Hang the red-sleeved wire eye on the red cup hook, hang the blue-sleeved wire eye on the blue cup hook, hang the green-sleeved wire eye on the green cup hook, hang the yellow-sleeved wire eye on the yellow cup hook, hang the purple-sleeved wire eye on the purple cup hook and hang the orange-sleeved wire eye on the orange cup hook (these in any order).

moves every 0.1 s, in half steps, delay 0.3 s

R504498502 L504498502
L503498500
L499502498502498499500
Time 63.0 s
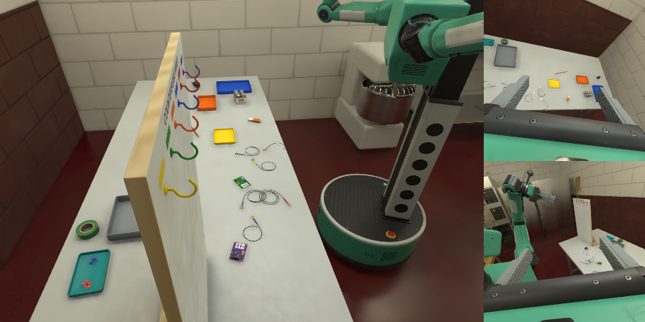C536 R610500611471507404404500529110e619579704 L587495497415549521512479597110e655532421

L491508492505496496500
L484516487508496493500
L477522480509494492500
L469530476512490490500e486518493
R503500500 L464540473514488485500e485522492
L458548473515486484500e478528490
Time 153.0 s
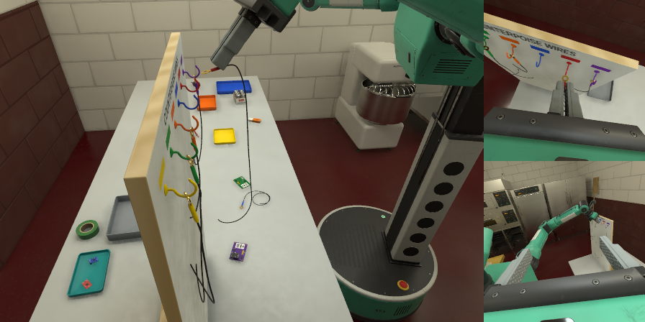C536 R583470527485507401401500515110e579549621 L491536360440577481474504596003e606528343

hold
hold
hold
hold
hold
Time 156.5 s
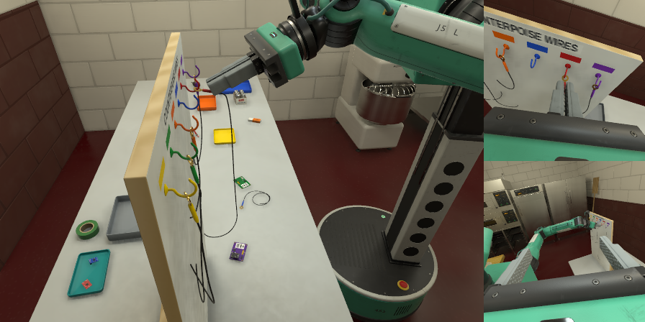C536 R583470527485507401401500515110e579549621 L488545359412543478474496596003e621540338

hold
hold
hold
L503496503498500499513
hold
L504496502500500500500
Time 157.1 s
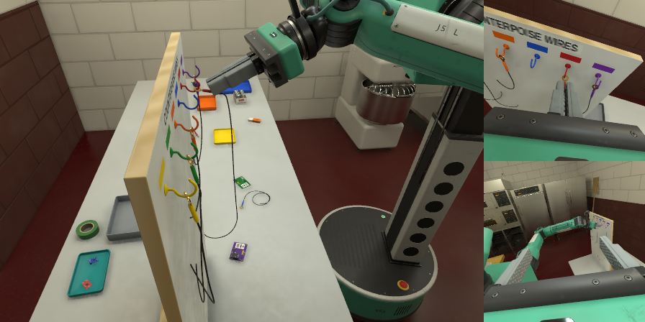C536 R583470527485507401401500515110e579549621 L488545359412543478474496596003e621540338

L504498502
hold
hold
hold
hold
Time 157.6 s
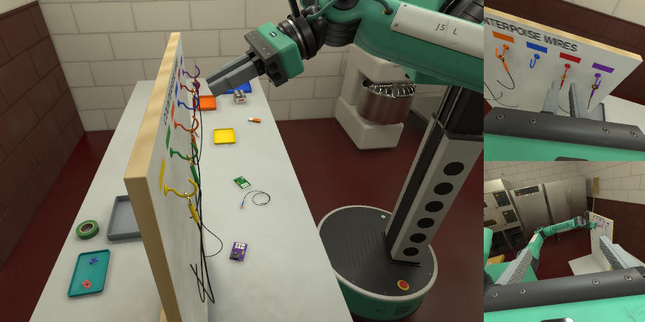C536 R583470527485507401401500515110e579549621 L488545359412543478474497596016e621540338

hold
L504496502
hold
hold
hold
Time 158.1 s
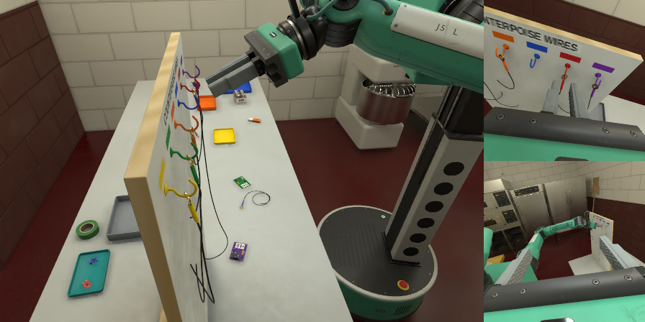C536 R583470527485507401401500515110e579549621 L488545359412543478474497596016e621540338

hold
hold
hold
hold
hold
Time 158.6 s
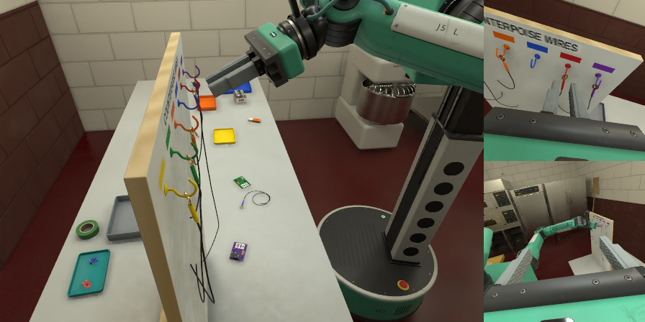C536 R583470527485507401401500515110e579549621 L488545359412543478474497596016e621540338

hold
hold
hold
L517500505500498500500
L530506510501496498500
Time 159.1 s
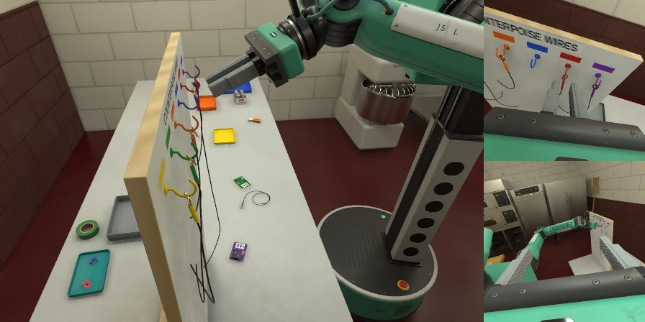C536 R583470527485507401401500515110e579549621 L488545359412543478474497596016e621540338

L542526524500490494500
L544548540501482492500
L525568554502478490500
L499582560503478488500
L481588561502478490500
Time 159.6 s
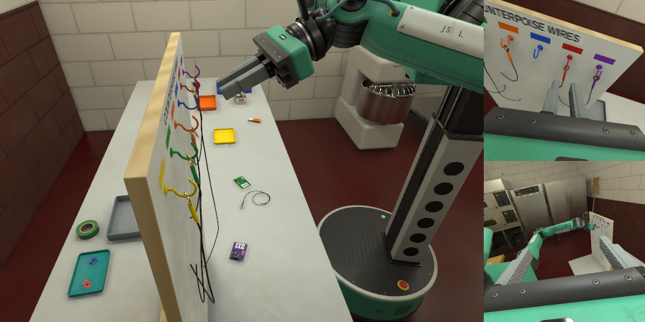C536 R583470527485507401401500515110e579549621 L493548361414545475470497595016e623541338

L477590562502478490500e402462527
L477586560501478492500
L478582558501478492500
L484588560503480493500
L487586562502480494500
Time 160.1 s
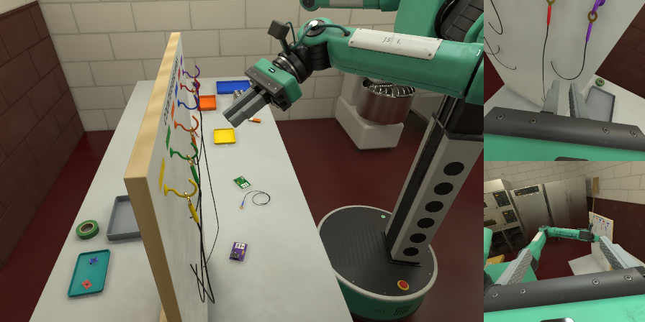C536 R582470527485507401401500515110e579549621 L493570376426553459451499587016e607535342

L493588564502480496500e399502560
L498586562502480496500e406510565
L504588562501480498500e411524569
L509588562501478498500e416532571
L513584562503480499500
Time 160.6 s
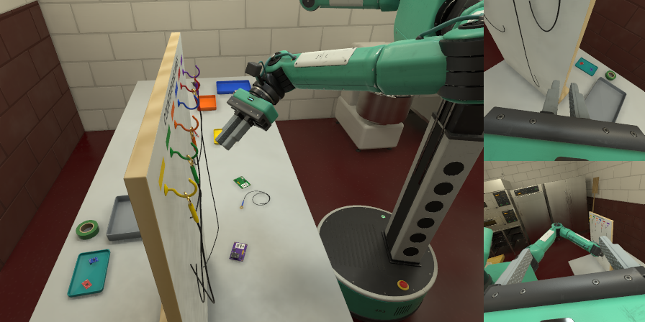C536 R583470527485507401401500515110e579549621 L488594392438557446435501576016e580532356

L518586562503480499500
L521588563501480498500
L521586565500478500500
L521584565500478500500e453562582
L523586566500478500500e457564588
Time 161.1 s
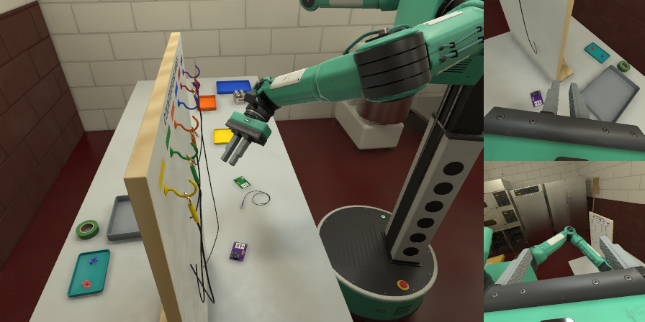C536 R583470527485507401401500515110e579549621 L490618409450558436421501562016e560541375

L523584566502478501500
L521582563502478501500
L523582566502478501500
L523582566502480501500
L521578563502480501500
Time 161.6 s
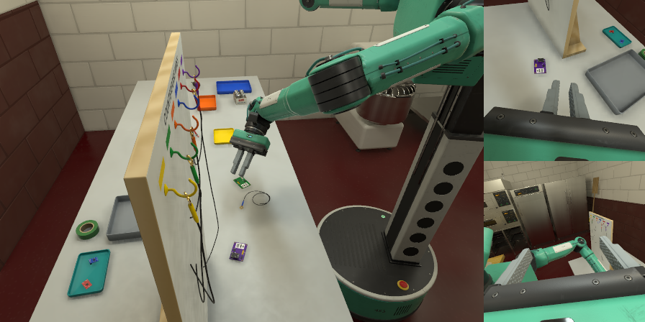C536 R582470527485507401401500515110e579549621 L496642426464558427410501544016e549559397

L516568554502482501500
L514550540502486501500e504542564
L510530524500492500500e501522544
L504512510
hold
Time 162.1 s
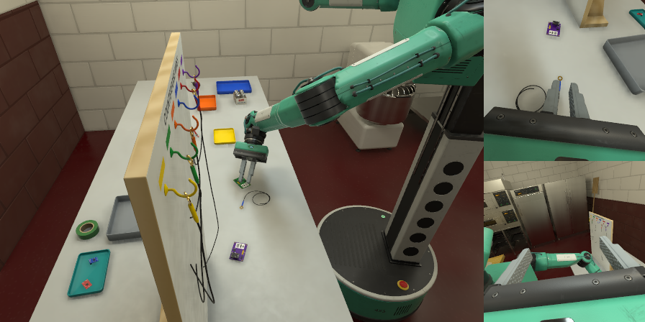C536 R583470527485507401401500515110e579549621 L501664443479558421403500526016e548578419

hold
hold
hold
hold
L501498498
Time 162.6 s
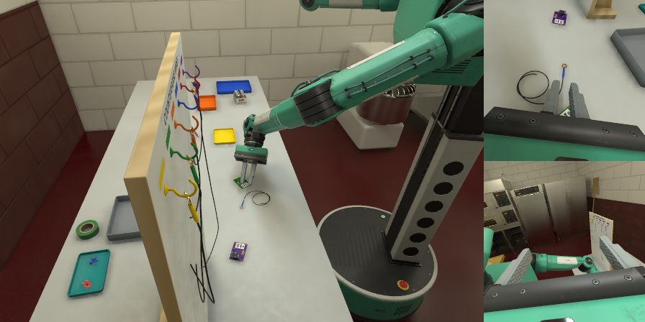C536 R583470527485507401401500515110e579549621 L502668446482558421402500522016e548581425

L500500496
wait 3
L501502492
L500506480
L499514467502498501500
L496520457
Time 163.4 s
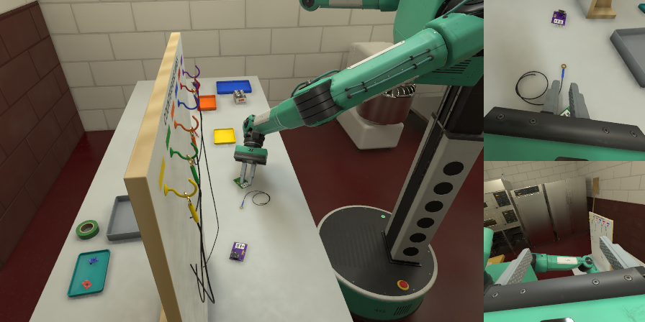C536 R583470527485507401401500515110e579549621 L502668446482558421403500522016e548581424

L496522457500498500500
L496520462
L496520472
L499516482
L501512492
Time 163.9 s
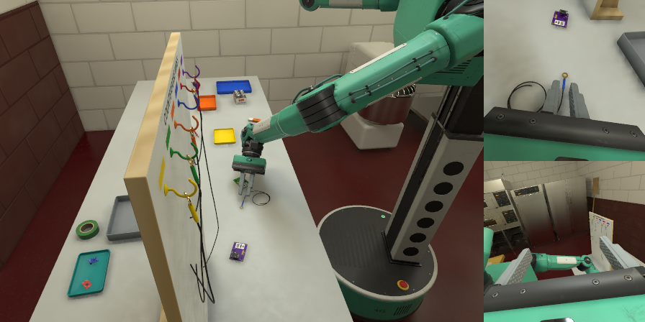C536 R583470527485507401401500515110e579549621 L501673437483558421402500521016e549583420

L502506494
hold
L501498498
L501498498500500500484
hold
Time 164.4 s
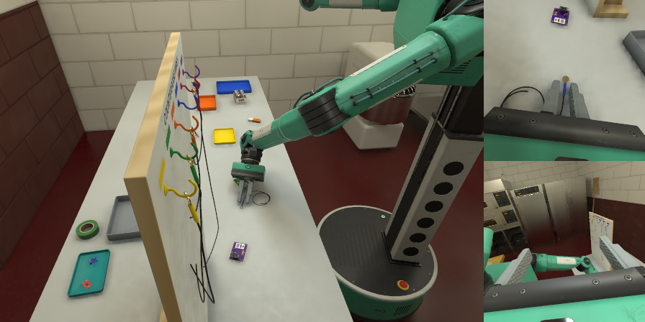C536 R583470527485507401401500515110e579549621 L500677433483558421402500521016e551585419

hold
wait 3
L503486499
L503470499502502501500
L501444498503506499500
L501422498503510499500e486444462
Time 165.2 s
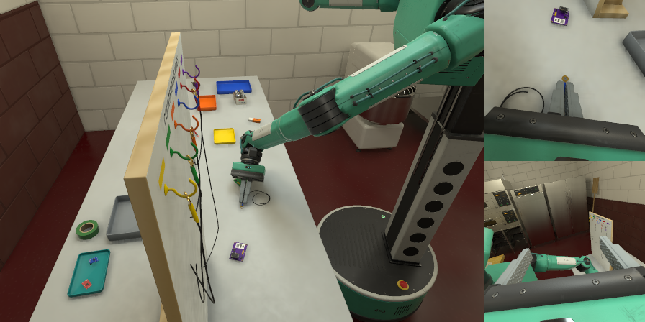C536 R583470527485507401401500515110e579549621 L500677433483558421402500521003e551585419

L499404497503512499500
L500398496503514497500
L500394496503514497500
L499392493503516497500
L496392490502516496500
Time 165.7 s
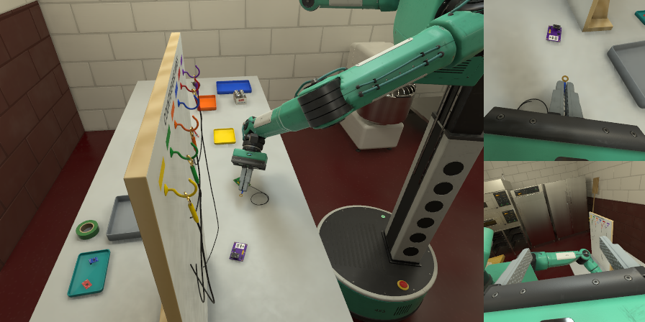C536 R583470527485507401401500515110e579549621 L499661433478560423404500528003e548573409

L495394487502516496500e508432456
L495394485503518497500e513432453
L495396481503518497500e518434451
L494400474503518497500e526440448
L490400466503518497500e530444448
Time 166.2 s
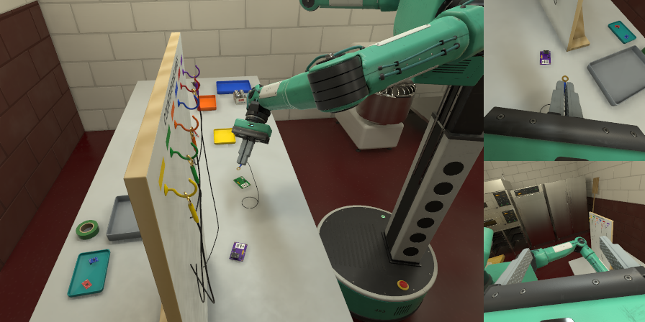C536 R583470527485507401401500515110e579549621 L498632431468564430409502542003e549554394

L489404459503516497500e538448444
L491408453502516496500e542454446
L490408446503516499500
L491414438503516499500
L496420431501516498500
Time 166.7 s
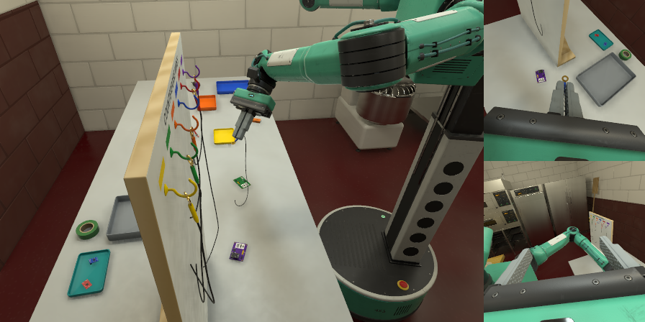C536 R583470527485507401401500515110e579549621 L496605423459568439418503557003e557538379

L497424429501516498500
L500426426503514499500
L504428422503514499500
L509430421501514498500
L513432423501514498500
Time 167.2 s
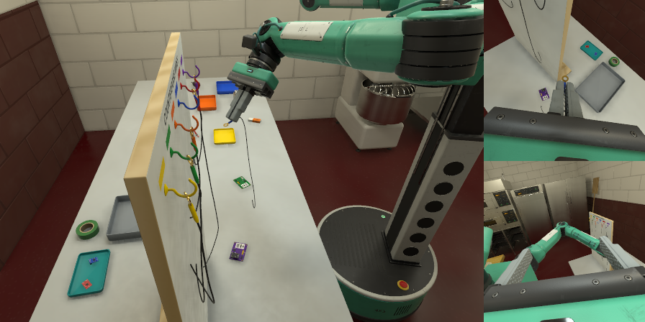C536 R583470527485507401401500515110e579549621 L493583406452570447428503569003e573529361

L517432423501516498500
L520434422500516500500
L522434420498516499500
L522434420499514497500
L521434422501514498500
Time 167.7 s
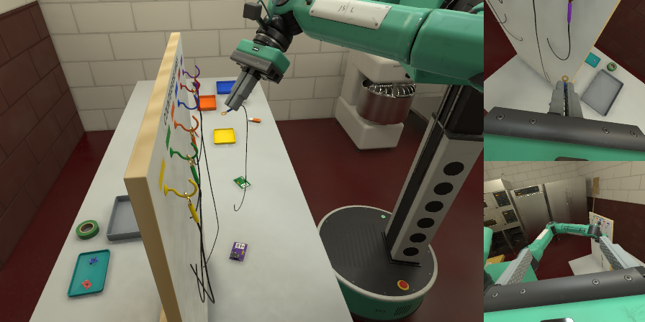C536 R583470527485507401401500515110e579549621 L495565385447572456438503579003e593529348

L520436422499516497500
L514436419499518497500
L506436422499520497500
L488444430498518499500
L472456443498516499500
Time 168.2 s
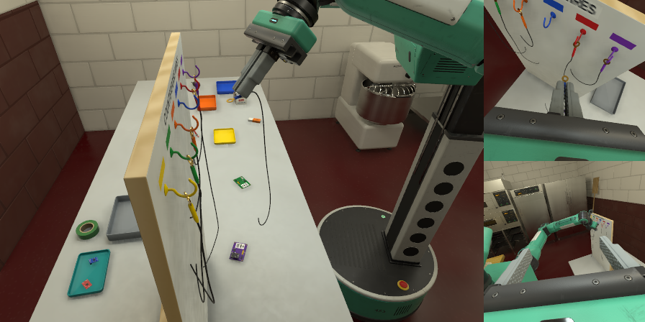C536 R583470527485507401401500515110e579549621 L500548362443574464451504587003e610533341

L466474467498512499500
L472486489500508500500
L487494499
L499496502
hold
